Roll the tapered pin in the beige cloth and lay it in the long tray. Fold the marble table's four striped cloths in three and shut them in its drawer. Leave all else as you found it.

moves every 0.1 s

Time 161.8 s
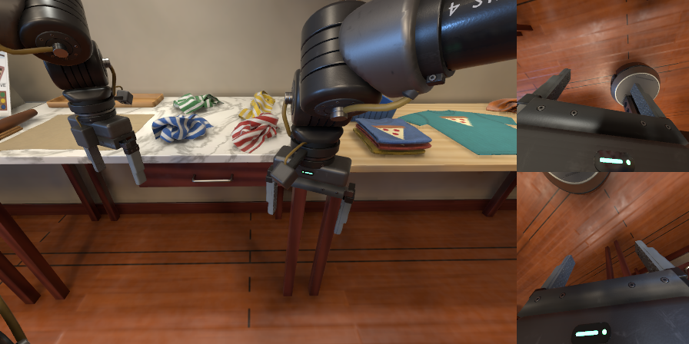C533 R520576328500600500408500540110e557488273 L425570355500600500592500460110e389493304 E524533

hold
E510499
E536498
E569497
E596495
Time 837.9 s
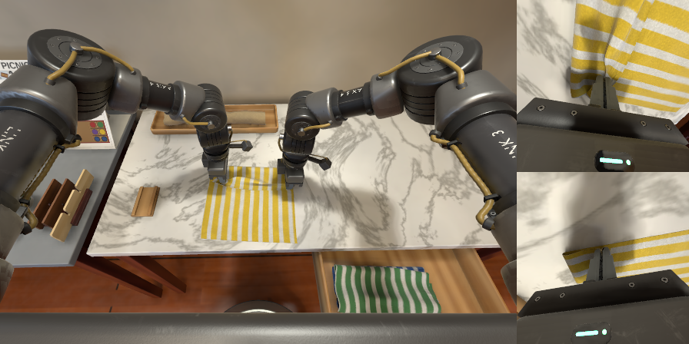C554 R524660352500600500501500400003e569553333 L471658357500600500501500400006e429551332 E500554

R500501498500500500513 L500501498500500500510
R500501497 L500500497
R500500497500500500504 L500500497499500500505
R500500497 L500501497
R500500497500500500504 L500501497500500500505
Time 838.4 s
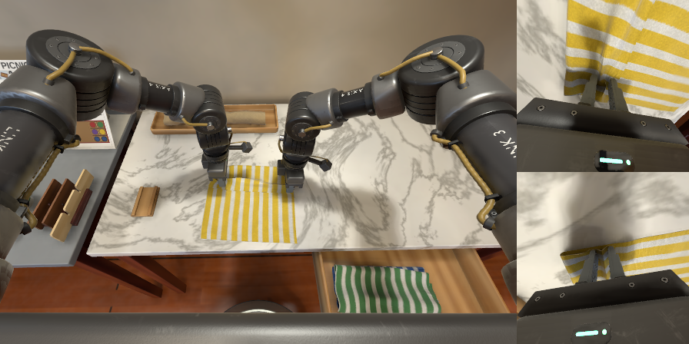C554 R524660351500600500500500400019e570553333 L471658355500600500501500400021e428551332 E500554

R500501497 L500501496
R500501497499500500504 L500501496500500500505
R500501497 L500500497
R500501497500500500503 L499500497500500500505
R500501497 L499500497
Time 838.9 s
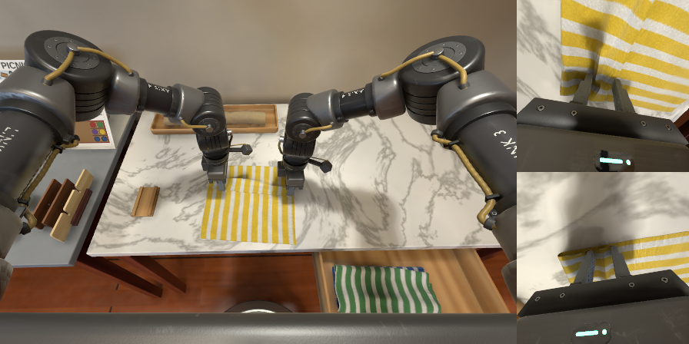C554 R524660350500600500500500400030e570553333 L471659353500600500501500400037e427551332 E500554

R500501497500500500504 L500501497500500500505
R500501497 L500500497
R500501497500500500504 L500500496500500500504
R500501497 L500500497
R500501497 L500501497
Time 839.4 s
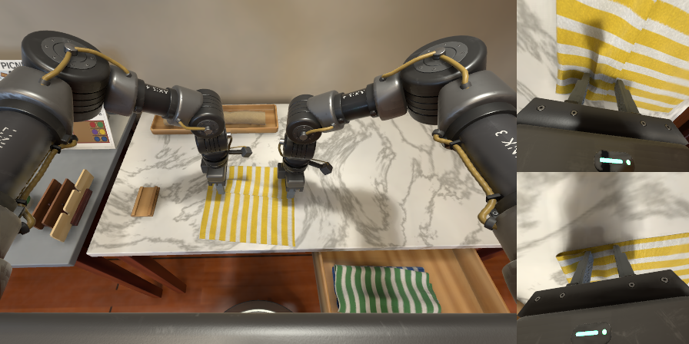C554 R524660348500600500500500400038e571553333 L471659352500600500500500400046e427551332 E500554

hold
L500501499
hold
hold
hold
R500496499500500500504 L500497499
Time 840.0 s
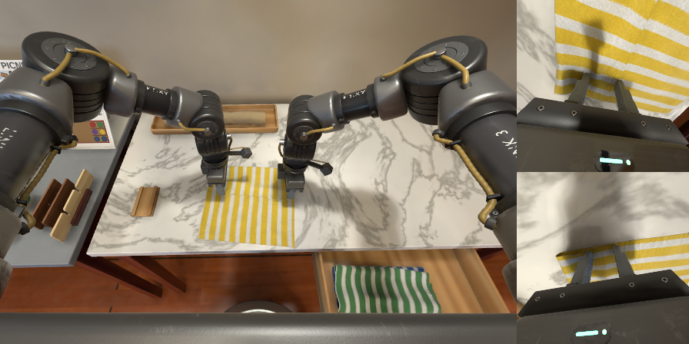C554 R524660348500600500500500400038e571553333 L471659351500600500501500400046e427552332 E500554

R501492498499500500508 L500493498
R500489498 L499490497
R500488497 L499490496
R500489494 L497491495
R500491490 L493492493
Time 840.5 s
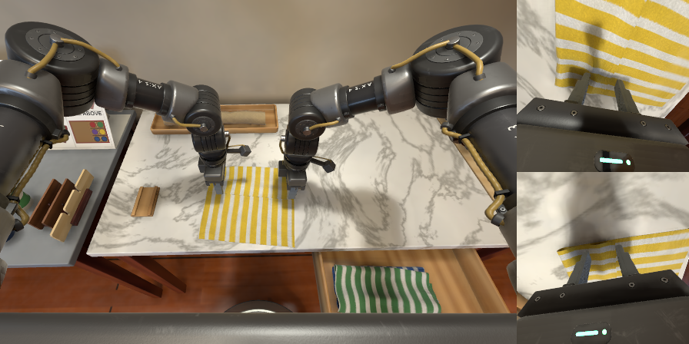C554 R524654345500600499500499400046e572549333 L470654349500600500500500400046e424548332 E500554

R499492487 L491493492
R498492487 L490494491
R498493488 L491495491
R499494489500499499500 L492496493
R500496493 L496497496
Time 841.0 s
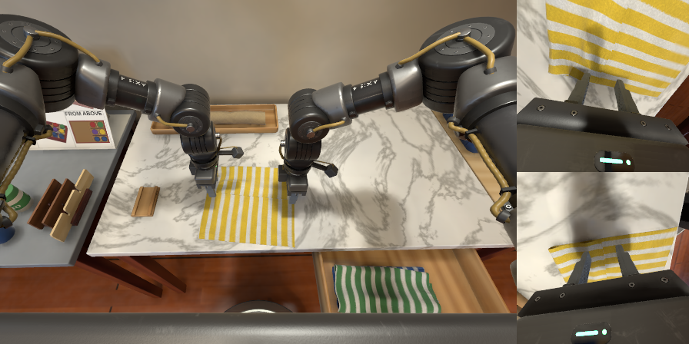C554 R524651339500600500501500400046e573547332 L465652345500600500501500400046e419546331 E500554

R500499497500500500500
R500500500
hold
hold
hold
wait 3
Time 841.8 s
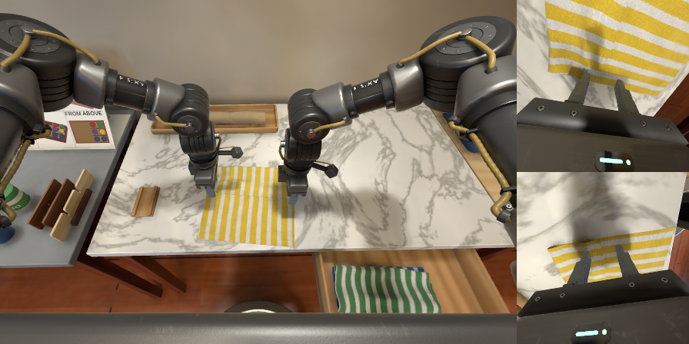C554 R524651339500600500501500400046e574547332 L465652345500600500500500400046e418545331 E500554

R500500494 L499500505
R499500488 L499500510500500500503
R499500483 L498501514
R499500481 L498501516500500500504
R499500481e497498500 L498500517
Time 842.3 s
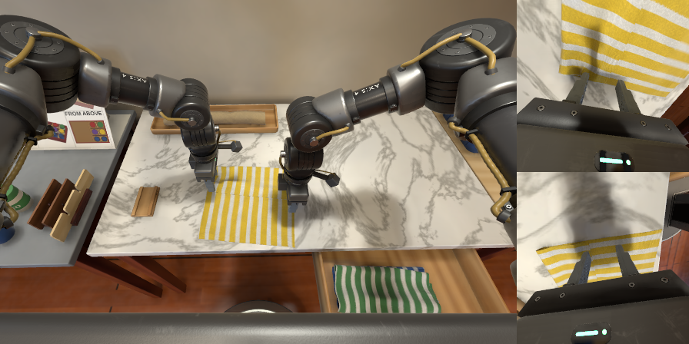C554 R523651332500600500501500400046e574547332 L465652351500600500500500400050e419546331 E500554

R498500481 L499500517
R498499481 L498500517
R498499480 L498501515
R499500482 L499503511e506500501
R500500485 L500505507
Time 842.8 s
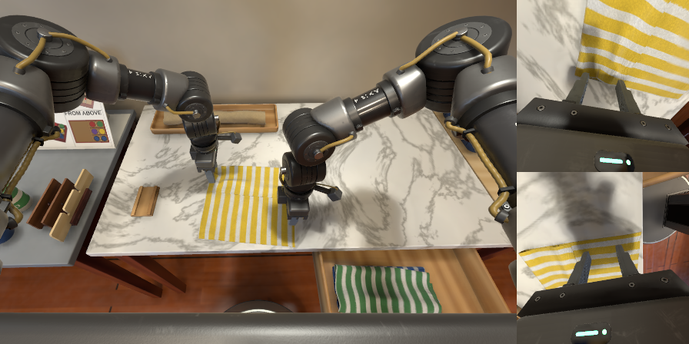C554 R522650322500600500501500400046e572547332 L464652359500600500500500400050e422546331 E500554

R500500487 L500506503
R499500487 L500508501
R499500486 L500509500
R499500487 L500509500
R499500488 L500508500
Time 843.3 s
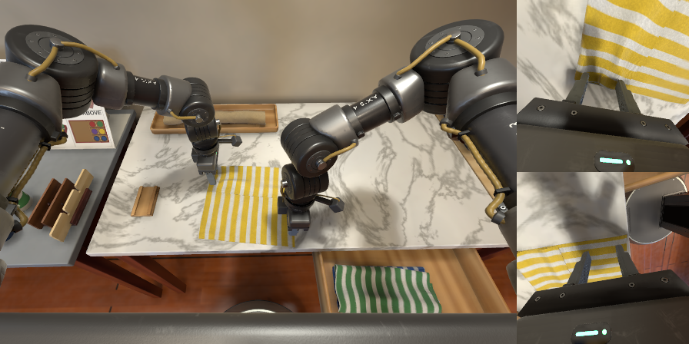C554 R522650315500600500501500400046e571548333 L464657359500600500501500400050e423549332 E500554

R500500489 L500507499
R500500493 L500504499
hold
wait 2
L500501500
L500502500
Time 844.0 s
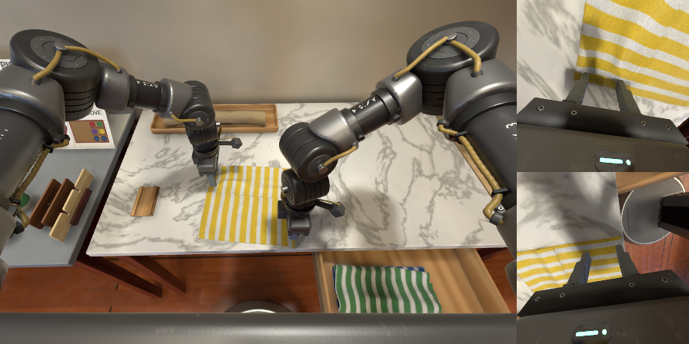C554 R522650313500600500501500400046e570548333 L464658359500600500501500400050e423551332 E500554

L500503500
L500503500
hold
L500501500
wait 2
L500501499500500500506
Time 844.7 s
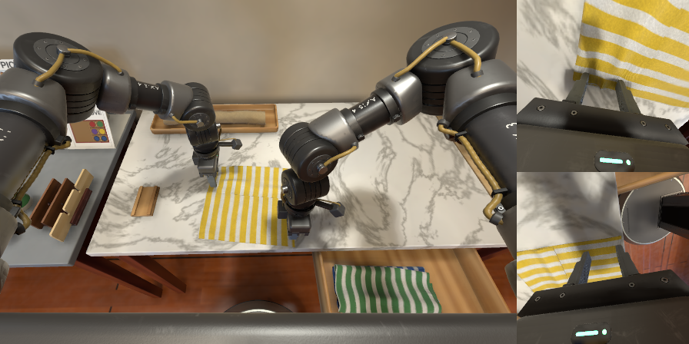C554 R522650313500600500501500400046e570548333 L464659359500600500501500400049e424552332 E500554

hold
L500500498500500500510
L500500497
L500501497500500500504
L500501497
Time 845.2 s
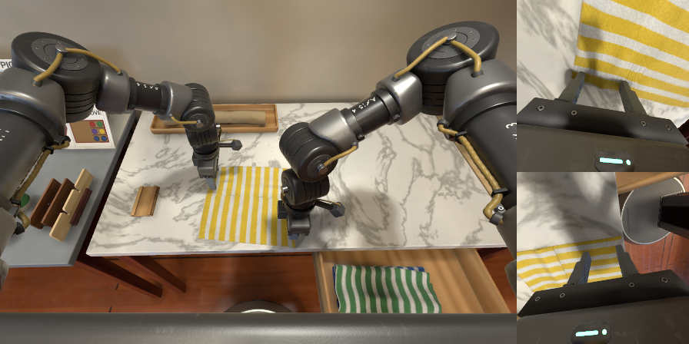C554 R522650313500600500501500400046e570548333 L464659358500600500500500400063e423552332 E500554

L500500497499500500504
L500500497
L500501498500500500504
L500501498
L500500497500500500504
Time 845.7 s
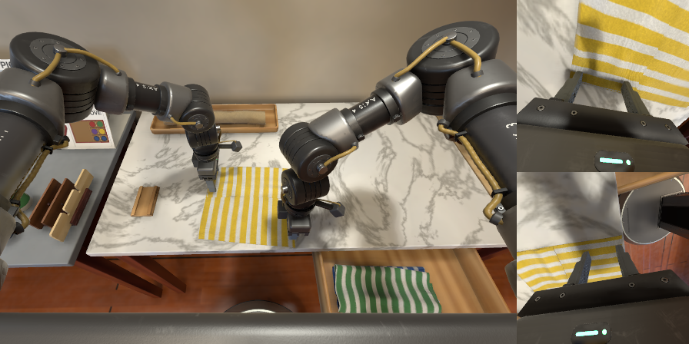C554 R522650313500600500501500400046e570548333 L464659357500600500500500400071e423552332 E500554

L500500497
L500501498
hold
hold
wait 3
L500495498
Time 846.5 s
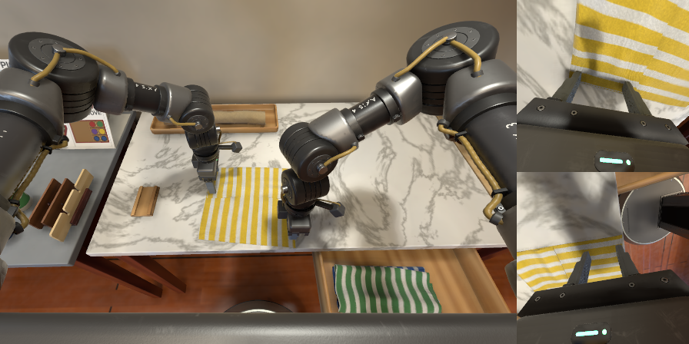C554 R522650313500600500501500400046e570548333 L464659356500600500500500400075e422552332 E500554

L499489496500500500497
L499486495
L499487492500499499493
L499489484
L499492477500500500493
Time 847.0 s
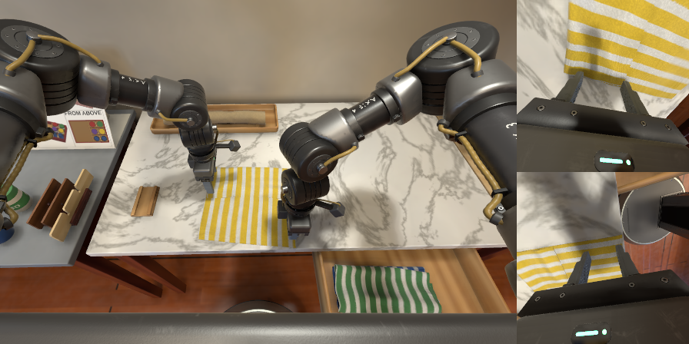C554 R522650313500600500501500400046e570548333 L463653351501600500501500400062e418547331 E500554

L498493471
R500500499 L498493468500500500494
L498494467e492492498
L498496467499500500496e494493499
L498498467
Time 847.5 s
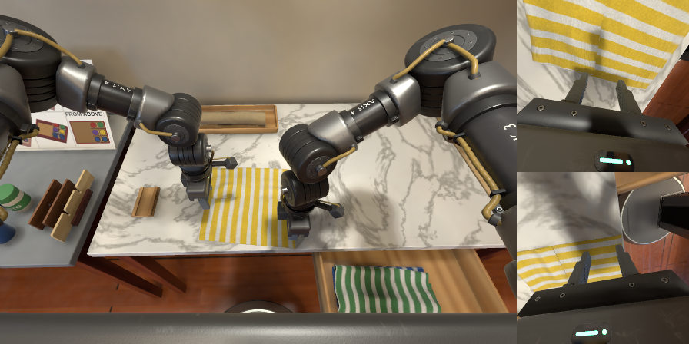C554 R522652313500600500501500400046e570550333 L462652334500600500501500400051e413546330 E500554

L498501467499500500496
L498503468
L498502471
L498502477
L499502483
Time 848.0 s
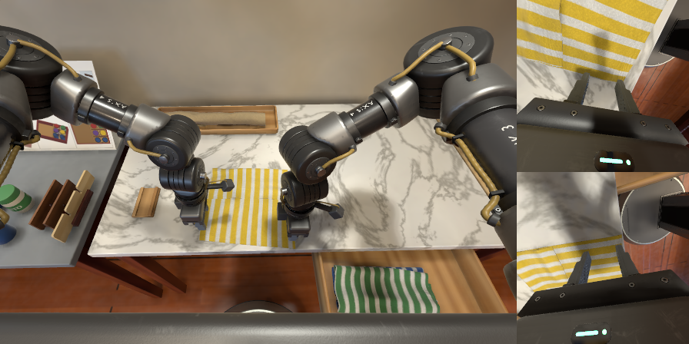C554 R522652313500600500501500400046e570550333 L461653320500600500501500400047e412548330 E500554

L500501490
hold
L500500500
hold
L500501500
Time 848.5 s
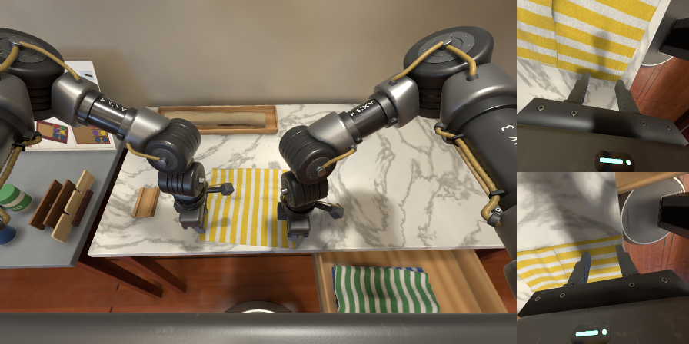C554 R522652313500600500501500400046e569550333 L461653318500600499501499400047e412549330 E500554

R500505499500502500500 L500504498501502500500
R500510498500504500500 L501507496501504500500
R499513497500504500500 L501510496500505500500
R499514498 L500512497
R500513499500501500500 L500512498500502501500
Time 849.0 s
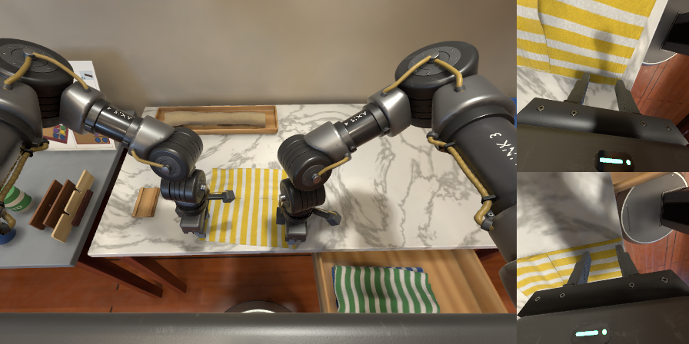C554 R522657312500600500496500400046e569555333 L462657317500600500496500400047e413553330 E500554

R500511500 L500511499
R500507500 L500507500
hold
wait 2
R500500500 L500500500
R500502500 L500502500
